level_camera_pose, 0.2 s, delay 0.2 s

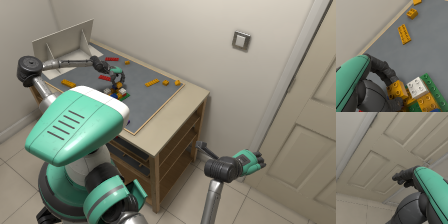R 263 741 441, 22 96 16, 78 -27 57, 96, tips 15 -12 123, 21 106 124, 4 106 125, -13 107 122, -28 104 102. L -279 981 1159, 1 100 2, -68 1 -73, 26, tips 15 -25 124, 24 -66 125, 7 -67 125, -10 -43 56, -22 -42 51. Base. Camera 1071, 1 73 69, 100 -2 0
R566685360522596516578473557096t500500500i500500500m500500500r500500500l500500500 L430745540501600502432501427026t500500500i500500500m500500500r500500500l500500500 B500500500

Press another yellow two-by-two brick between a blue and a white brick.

L430746540504600497432500426011t502476492i498514496m499511496l501501501
